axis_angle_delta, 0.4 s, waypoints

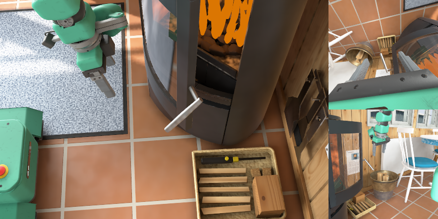R 601 -42 701, 25 -11 -96, -1 99 -12, 83. Camera 710 -599 1532, 1 49 -87, 100 -7 -2

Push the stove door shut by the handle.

position: 4.3 -0.6 -7.0; rotation: -0.41 -0.91 0.07 21.8; gripper: 6.7
